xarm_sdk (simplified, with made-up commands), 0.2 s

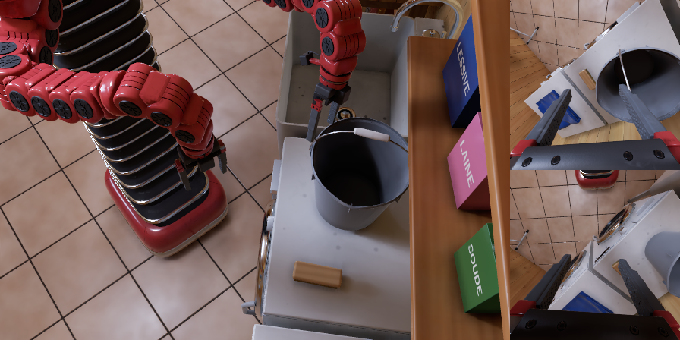R 616 -50 1279, 0 0 -100, 15 99 0, 80. L 678 247 1279, 15 -25 -96, -20 94 -28, 80. Camera 1105 -263 2281, -38 28 -88, 61 79 -1
right.set_servo_cartesian([616.1, -50.0, 1278.6, 179.8, 0.1, 171.6])
right.set_gripper_position(850)
left.set_servo_cartesian([678.3, 247.1, 1279.1, -163.7, 5.4, -166.3])
left.set_gripper_position(850)

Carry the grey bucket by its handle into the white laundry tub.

right.set_servo_cartesian([624.1, -98.6, 1277.0, 179.8, 0.0, 166.1])
left.set_servo_cartesian([689.9, 287.3, 1274.9, -154.3, 7.1, -158.2])
